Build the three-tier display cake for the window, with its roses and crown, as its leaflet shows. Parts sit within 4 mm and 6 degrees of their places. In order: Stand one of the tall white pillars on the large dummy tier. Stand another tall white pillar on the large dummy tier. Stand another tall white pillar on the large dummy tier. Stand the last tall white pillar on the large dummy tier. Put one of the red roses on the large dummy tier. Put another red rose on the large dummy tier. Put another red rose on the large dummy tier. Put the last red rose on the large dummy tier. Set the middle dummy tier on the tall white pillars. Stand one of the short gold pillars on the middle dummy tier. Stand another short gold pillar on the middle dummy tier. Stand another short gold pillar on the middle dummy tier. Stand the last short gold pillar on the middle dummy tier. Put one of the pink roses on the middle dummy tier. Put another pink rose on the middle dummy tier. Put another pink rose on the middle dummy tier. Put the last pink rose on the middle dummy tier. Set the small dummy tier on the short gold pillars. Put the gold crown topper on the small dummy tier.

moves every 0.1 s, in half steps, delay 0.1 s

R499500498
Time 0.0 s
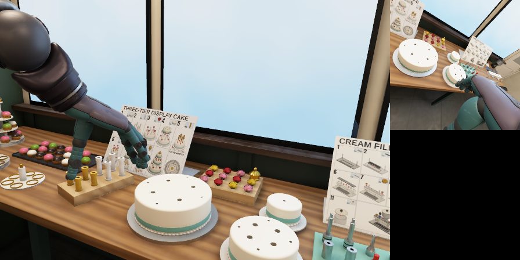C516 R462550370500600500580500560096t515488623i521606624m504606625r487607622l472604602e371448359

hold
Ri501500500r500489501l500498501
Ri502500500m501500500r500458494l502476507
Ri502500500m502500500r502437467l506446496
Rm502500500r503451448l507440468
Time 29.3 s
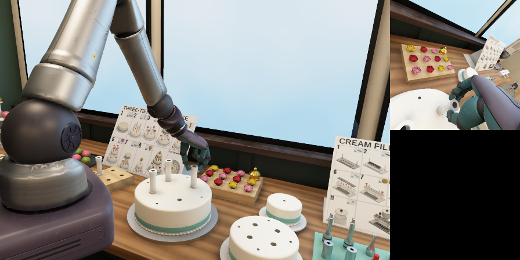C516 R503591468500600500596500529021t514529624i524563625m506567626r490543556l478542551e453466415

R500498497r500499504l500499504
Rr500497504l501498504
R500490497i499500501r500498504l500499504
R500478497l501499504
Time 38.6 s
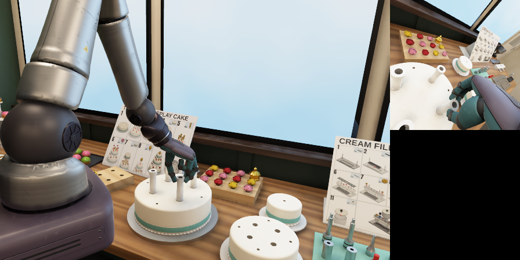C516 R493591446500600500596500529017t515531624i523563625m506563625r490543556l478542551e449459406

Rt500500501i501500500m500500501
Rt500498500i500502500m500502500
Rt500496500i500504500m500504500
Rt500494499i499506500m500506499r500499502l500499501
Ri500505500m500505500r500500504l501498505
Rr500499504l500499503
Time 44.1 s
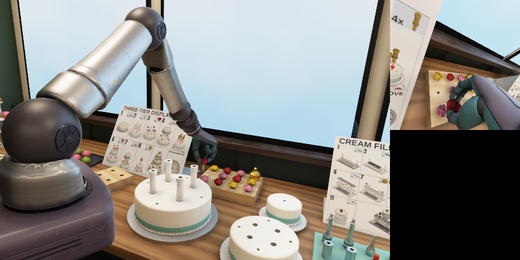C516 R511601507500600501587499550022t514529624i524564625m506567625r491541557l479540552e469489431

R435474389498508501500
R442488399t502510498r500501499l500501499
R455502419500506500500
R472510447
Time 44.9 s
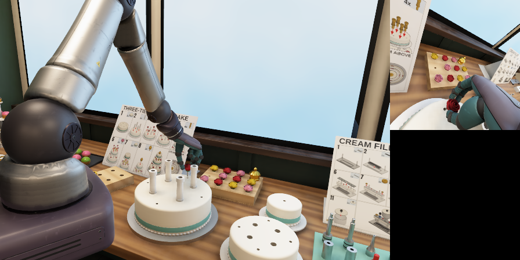C516 R497598485500600501589500545021t515529624i524564625m506566625r490542556l478542551e453473424

hold
hold
hold
R499500498499500498500
R499500498497500495500
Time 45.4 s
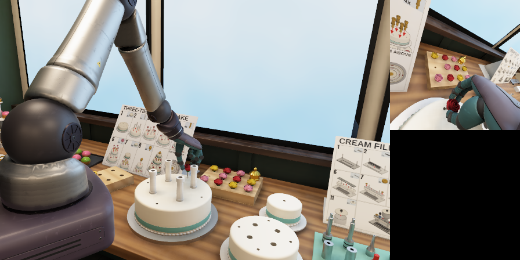C516 R498598485499600500589501545021t515529624i524564625m506566625r490542556l478542551e454473424

R497502500495500493500
R499502498494500495500
R499502498494500495500
R499502498495500496500t500510497r500501500
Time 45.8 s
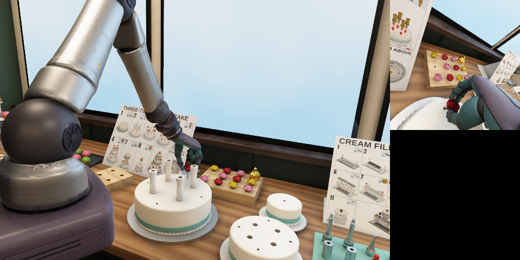C516 R497599485503600496589499545021t515529624i524564625m506566625r490542556l478542551e453474425

R499504498
R499508498499500498500
R500512497
R500514497
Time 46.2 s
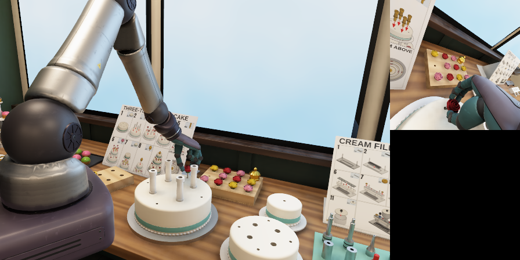C516 R497600485504600495589499545021t514529624i524564625m506566625r490543556l478542551e453475426

R500498497
hold
hold
hold
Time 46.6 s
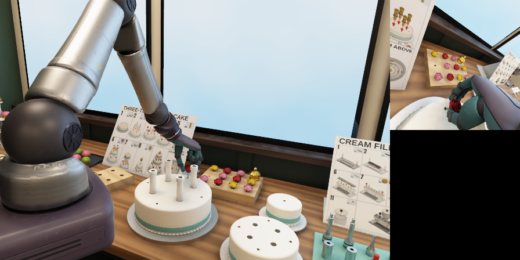C516 R498600485504600495589499545019t514530623i523562625m506566625r490543556l478542551e453476426

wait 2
R497502500
R495506503
R495512503
R497518502
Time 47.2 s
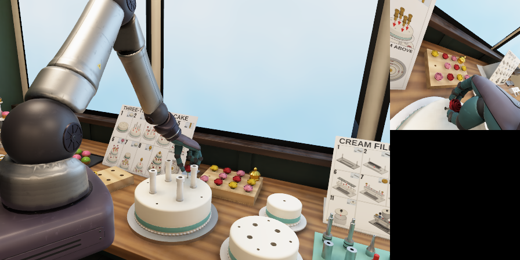C516 R497600486504600495589499545019t514530623i523562625m506566625r490543556l478542551e453476427

R499526498
R499532498
R500526497
hold
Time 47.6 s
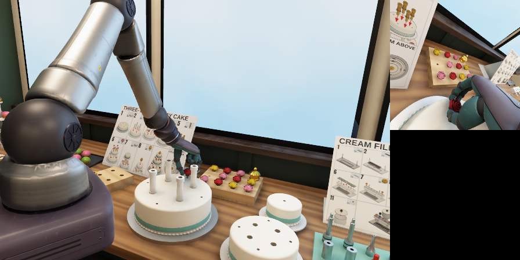C516 R497605486504600495589499545019t514530623i523562625m506566625r490543556l478542551e452479430

hold
hold
Rt501507499i500498500
Rt500502500i500499500m500499500
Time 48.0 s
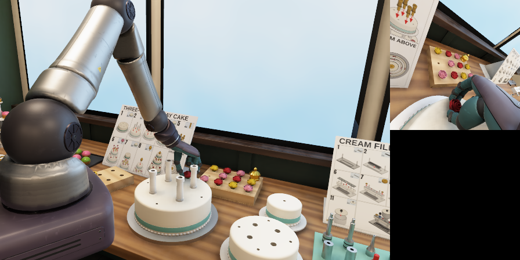C516 R497606486504600495589499545019t514530623i524561625m506566625r490543556l478542551e451480431

Rt500499500i500501500m500501500
Rt500497500i500504500m500503500
Rt500495500i500506500m500505500
Rt501493500i500510500m500506500r500499502l500498503
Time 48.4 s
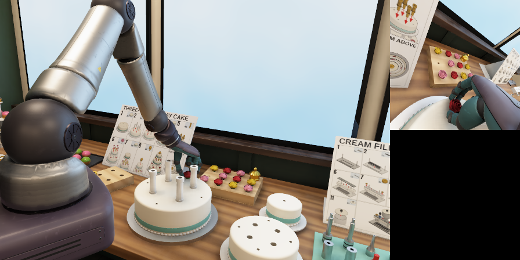C516 R497606486504600495589499545023t514528624i524564625m506569625r490543556l478542551e451480431

R498500497t501492500i500507500m500502500r500498506l500499503
Rt501493501r500499504l501498506
R498496497t501494501l500500504
R498480497r500500502
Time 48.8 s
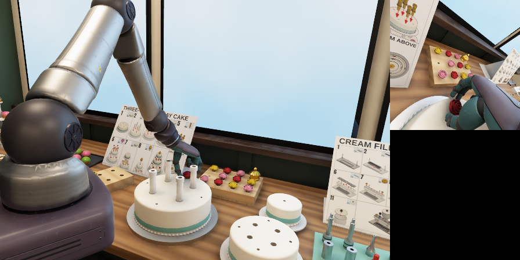C516 R497606486504600495589499545035t515522624i524572625m506572625r490541561l478540556e451480431

R504460499t501494500i500502500m501503500l500500502
R532446514503502500500t500499500r500500502
R565444530t500501500m500502500r500500502
R597456544502504503500t500503500r500500502l501500501
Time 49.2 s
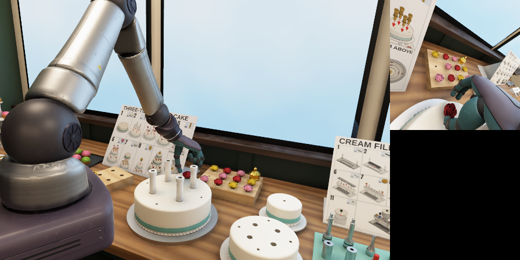C516 R499600487504600495590498545042t515517624i524573625m507574625r490541563l478540558e453477428

R616468552502506503500r500500502
R624484557505508504500l500499501e596544500
R626496560r500499501l500499501
R627510557506506501500r500499501
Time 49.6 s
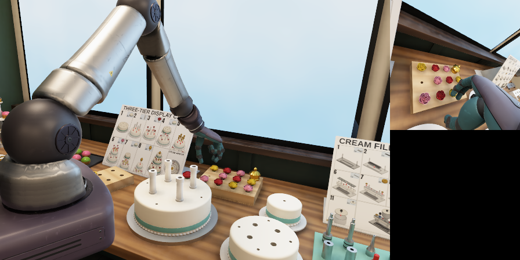C516 R519595497502600496591500541040t516519624i524574625m506574625r490541565l478539559e467480426

R624524557506506501500
R612548550504506502500
R597570544504506502500
R568578530
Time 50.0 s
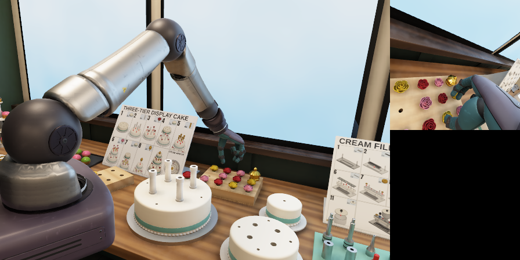C516 R539601507500600498592500538040t516519624i524574625m506574625r490540566l478539560e482495429

R539572517
R515546507
R503522500
hold
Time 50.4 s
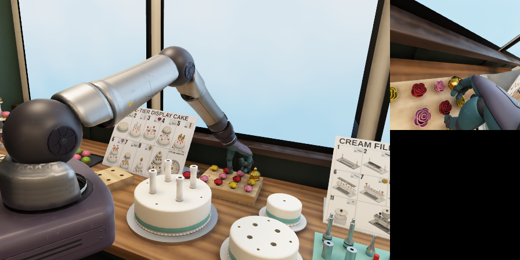C516 R547612510500600499593500537040t516519624i524574625m506574625r490540566l478539560e487510432

hold
hold
hold
R499516498
R499530498
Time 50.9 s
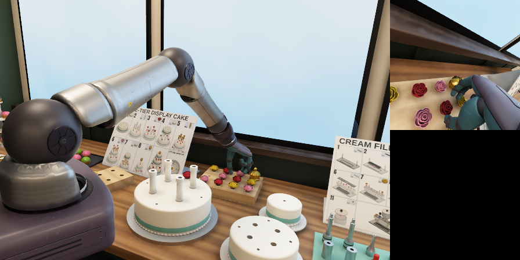C516 R547612510500600499593500537040t516519624i524574625m506574625r490540566l478539560e487511432

R499540498
R500536497t499506500i500495500m500495500
R500522497t500502500i500500501m500499500
Rt500506499i500498500m500498499r500500499l500500498
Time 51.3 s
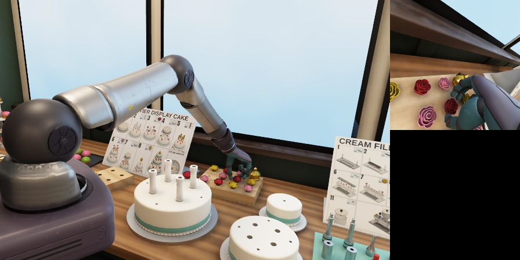C516 R547619510500600499593500537034t515522624i524571625m506572625r490540566l478539560e487515434

R499502498t500504500i500495500m500496500r499500500l501500500
hold
Rt500502501i500495500r500500501l500500501
Rt499500500i500499500m500501500
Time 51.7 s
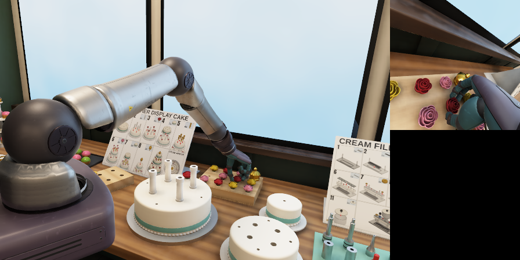C516 R547620510500600499593500537028t515525624i524568625m506569625r490540566l479539560e487516434

Rt500505499i499498500m500499500r500500499l500500499
Rt501510498i499497499m500497499r500500497l501500497
Rt501508498
R499494496t501508498i500495499m500496499r500500497l501501497
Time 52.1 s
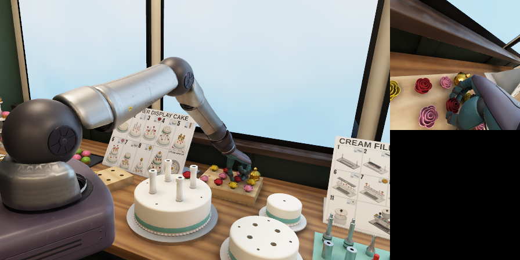C516 R547620510500600499593500537026t515527624i523567626m506568625r490540564l479539558e487516434

R499472496r500500497e507484490
R498444494m500495499r500500497l501500498
R489416478503504500500i499495499r500500497l500500498
R477402460501510502500m500496499l500500498
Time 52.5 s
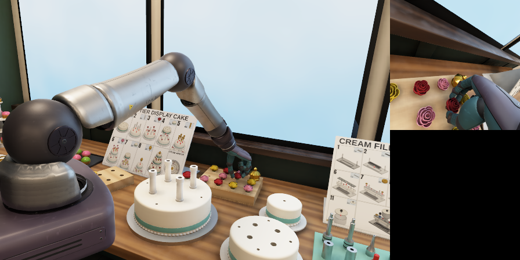C516 R546615510500600500593500537024t515527624i524566626m506567625r490540561l479539555e488513433

R461404435500516500500t501508499r500501497l500500498
R449414418500520500500t501509498l500501498
R441428404500524500500t501510498i499495499m500496499r500501498
R438438397500526500500l500501499e442398460
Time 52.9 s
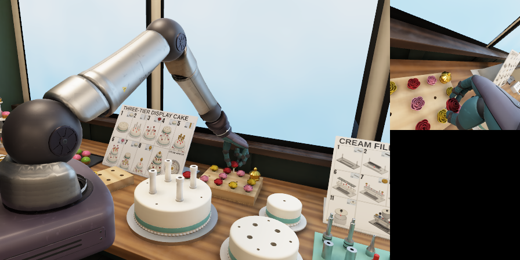C516 R538598498500600501596500526023t515528624i523566625m506567625r490541558l478540552e479490427

R435448392498528501500t501511497i500493498m500494498r500501499l500501499
R433454388498528501500
R431464387498528501500
R430472385498528501500r499501499
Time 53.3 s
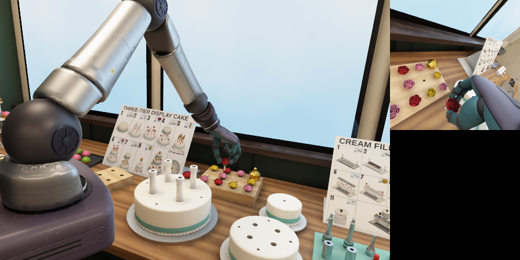C516 R528590482500600501599500512022t515529624i524565625m506566625r490542557l478541551e471478421

R430484385498528501500
R430496385500528500500
R435520392500528500500
R440542403498526501500e468492503
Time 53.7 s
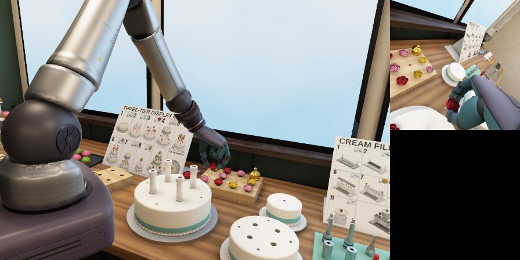C516 R517588463500600501600500496021t515529624i524565625m506566625r490542556l478541551e460467415

R457556430498518501500e483512522
R474558457498510501500
R489540478
hold
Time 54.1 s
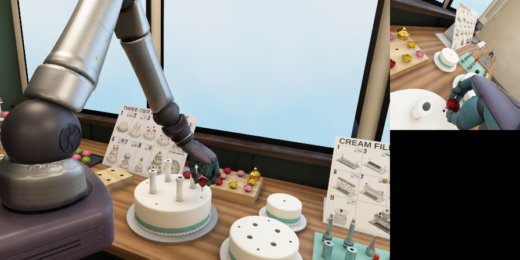C516 R510597452500600501599500486021t515529624i524565625m506566625r490542556l478541551e456468417

hold
hold
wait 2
R499508498
R498518497
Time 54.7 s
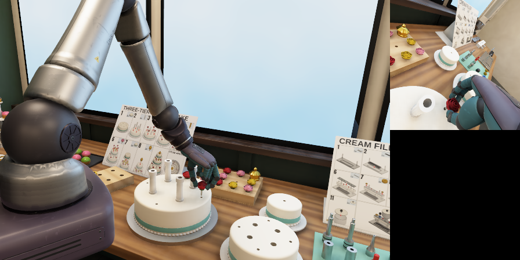C516 R509598451500600500599500486021t515529624i524565625m506566625r490542556l478541551e456469419

R498532497
R498540497
R500530497
R500516497
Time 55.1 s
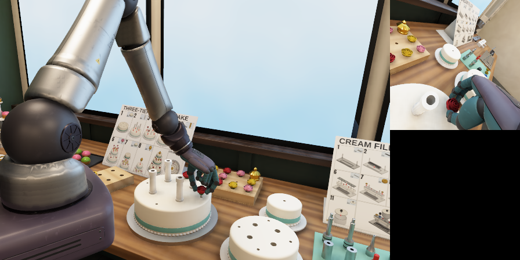C516 R509603451500600500599500486021t515529624i524565625m506566625r490542556l478541551e455472423

hold
hold
hold
Rt501505499i499497499m500498499
Rt499500500i500499500m500499500
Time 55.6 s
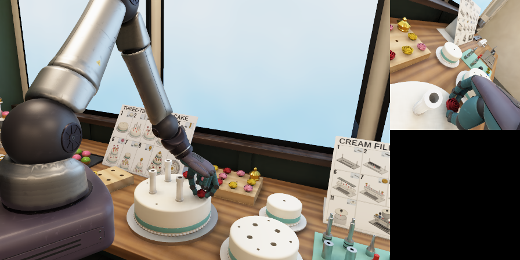C516 R509605451500600500599500486021t515529624i524565625m506566625r490542556l478541551e455474424

Rt500498500i500502500m500502500
Rt500496500i500504500m500504500
Ri500505500m500505500
hold
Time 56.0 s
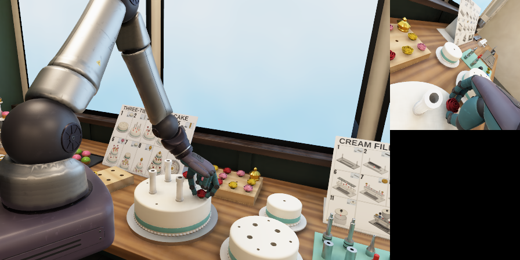C516 R509605451500600500599500486026t515526624i524567625m506568625r490542556l478541551e455474424

Rt500498500i500502500r500500503l500499501
Rt500498500i500501500r500499504l501498505
R498490497r500500505l500499504
R498474497r500500504
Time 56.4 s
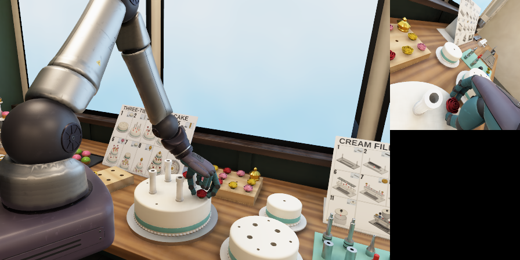C516 R509605451500600500599500486033t515523624i524571625m506571625r490541559l478540554e455474424

R512462506500496500500t500496500i499503500m500503500r500500503l500500502
R536456523500490500500
R563464546500480500500r500500502l501500502
R584476566502472499500i500501500r500500502
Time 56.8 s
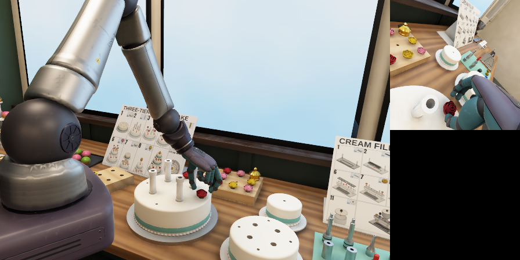C516 R511600453500600500599500488038t515520624i524573625m506574625r490542563l478540557e456471421

R591490580502468499500l501500502
R589500591500464500500r500499501e572538508
R582506598500464500500r500499501e579546510
R574510604502462499500l500499501e577554511
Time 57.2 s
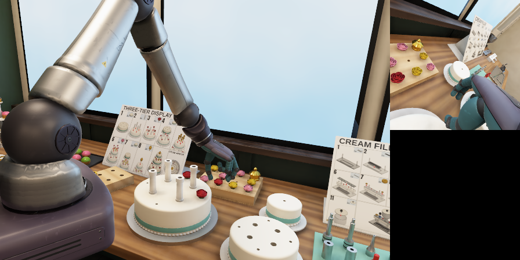C516 R527598468500600500600500508040t515519624i523574625m507574625r490541565l479540559e470476421

R565514611502462499500
R554518617502460499500
R542520620502460499500
R529522624503462500500
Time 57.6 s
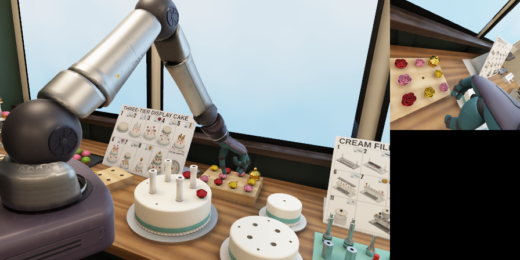C516 R538600485500600499596500528040t515519624i523574625m507574625r490541566l478539560e479484423

R518526625503462500500
R507528627502464499500
R496530626502464499500
R486532625502466499500
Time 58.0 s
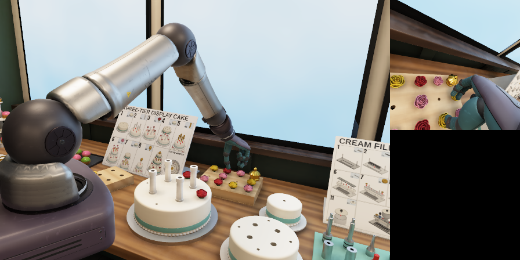C516 R542605509500600499586500551040t515519624i523574625m507574625r490541566l478539560e490504428

R482534609503470500500
R482534584503476500500
R486528552
R490516527502492499500
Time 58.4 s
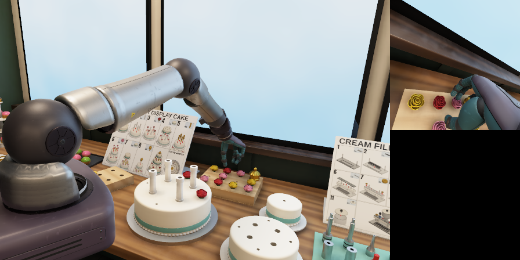C516 R540610526500600500577500564040t515519624i523574625m507574625r490541566l478539560e491519432

hold
hold
hold
hold
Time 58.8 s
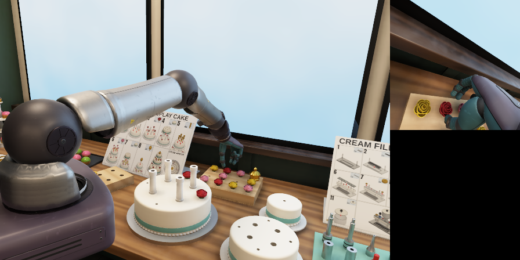C516 R539612530500600500575500567040t515519624i523574625m507574625r490541566l478539560e490524433

hold
hold
R498498494
hold
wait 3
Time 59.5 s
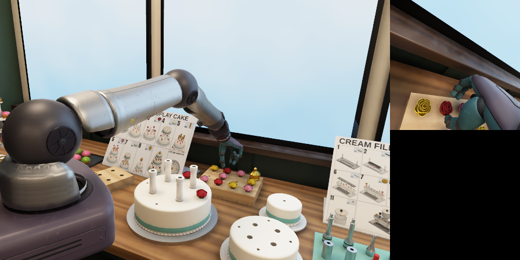C516 R539613529500600500575500567040t515519624i523574625m507574625r490541566l478539560e490524433

R498514497
R496528498
R495538496
R496534498t500505500i500494500m500494500
R498522497t500501500i500499500m500499500
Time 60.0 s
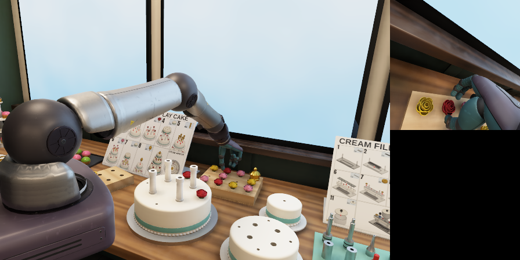C516 R539617529500600500575500567040t515519624i523574625m507574625r490541566l478539560e490526434

Rt500506500i500498500m500498500r500500499l501500499
R499504496t500503500i500495500m500495500r500500501l501500500
Rt500503500i500495500m500495500r500500501
Rt500503500i500495500m500495500
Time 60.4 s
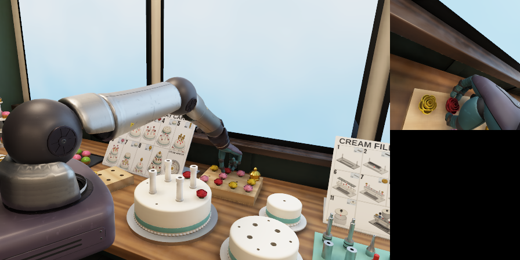C516 R539620529500600500575500567031t515524624i524570625m506570625r490540565l479539559e490529434

Rt500502500i500499500m500500499
Rt500506499i500498499m500499499r500500498l500501499
Rt501511498i499496499m500497499r500500497l500500497
R499484498m500496499r500500497l501500497
R499458498t501510498i499494499m499494499r500500497l501500497
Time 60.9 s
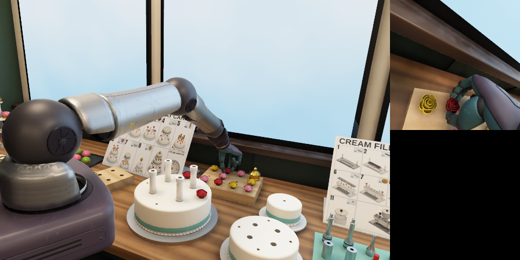C516 R539620529500600500575500567026t515527624i523567625m507568625r490540564l479539557e490529434

R490428493t501510498r500500497e508442487
R475408479i500493499m500494499r500500497l500500498
R453400462m500494498r500500497l500500498
R436402448500498500500
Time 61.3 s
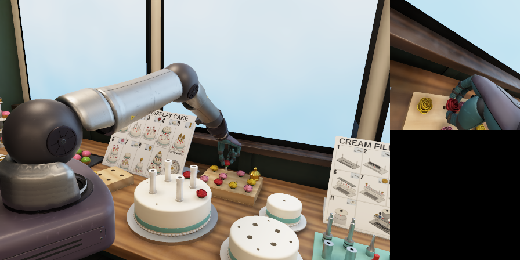C516 R536608528500600500575499567024t516527624i524566625m506566625r490540561l479539555e490520433

R423410437t500510497r500501497l500501498
R416418430498496501500
R412426428
R408432426r500501498l500501499
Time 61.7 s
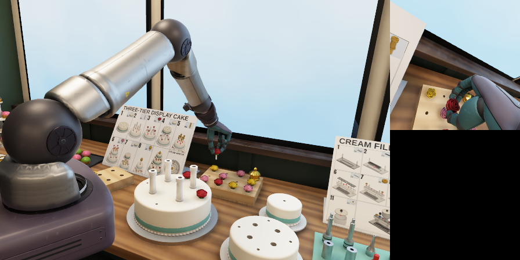C516 R523593518501600501574499568022t515528624i524565625m506566625r490541558l479540552e485495426

R404438424498496501500e444400452
R403442422e443408447
R400448422498496501500t500509498r499501499l500501499
R400454422
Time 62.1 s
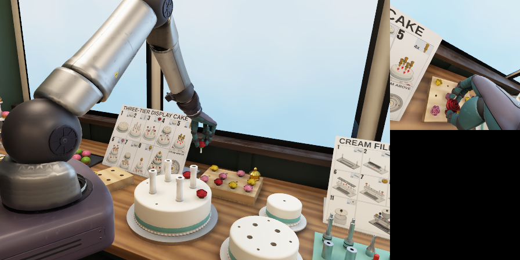C516 R507583505500600500572499569022t515528624i524564625m506566625r490542556l478541552e474476418

R397462421498496501500
R396470419
R395482418500496500500
R392494417500496500500e437458454
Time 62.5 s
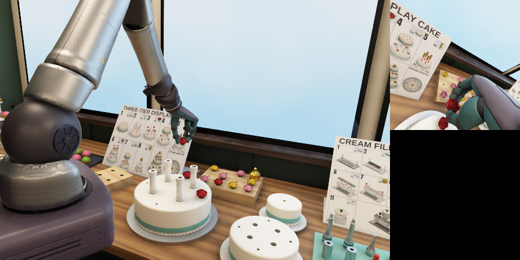C516 R490576492500600500571500570022t515528624i524564625m506566625r489543556l478542551e462464409

R396512419e444470466
R403534422498496501500
R415562433
R433588447
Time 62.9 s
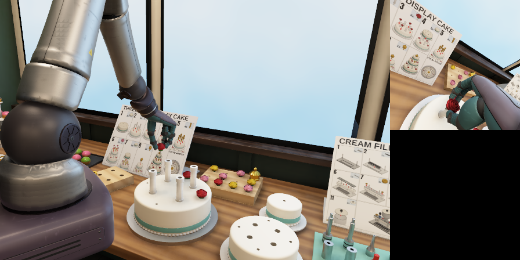C516 R472579479500600500570500572022t515528624i524564625m506566625r489543556l478542551e451458403

R453598462
R474588477
R486562488501500502500
R497532495
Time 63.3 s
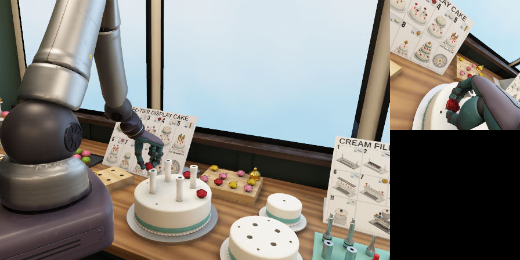C516 R464595473500600499569500572022t515528624i524564625m506566625r489543556l478542551e447463412

hold
R499502498
hold
hold
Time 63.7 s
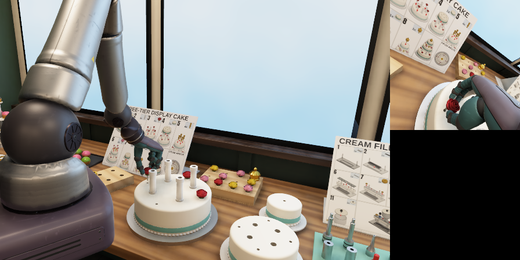C516 R464598473500600500569500572022t515528624i524564625m506566625r489543556l478542551e448465416

R500498497
hold
R501500494
R501506492
R501514492
R501520494
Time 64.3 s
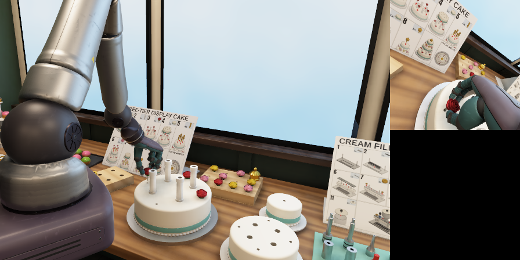C516 R464598473500600500569500572022t515528624i524564625m506566625r489543556l478542551e448465416

R499526496
R499532496
R500530497
hold
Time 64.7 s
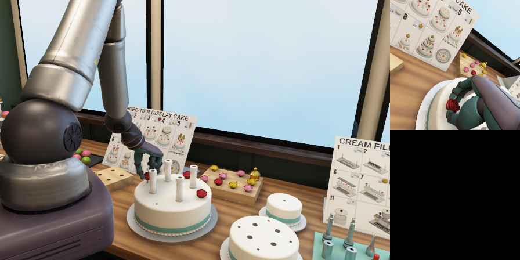C516 R464602473500600500569500572022t515528624i524564625m506566625r489543556l478542551e450468419

hold
hold
hold
hold
hold
